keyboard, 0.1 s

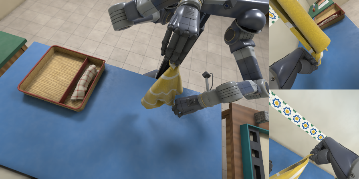R 149 292 247, -15 87 -47, -26 -49 -83, 0, tips 17 37 125, 21 51 126, 5 46 125, -13 47 122, -27 49 109. L 268 605 206, -1 100 0, 99 1 10, 0, tips 14 -40 125, 21 -50 125, 4 -47 125, -13 -47 122, -27 -49 109. Base. Camera 817, 8 89 44, 100 -9 0

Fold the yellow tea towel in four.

R> s1
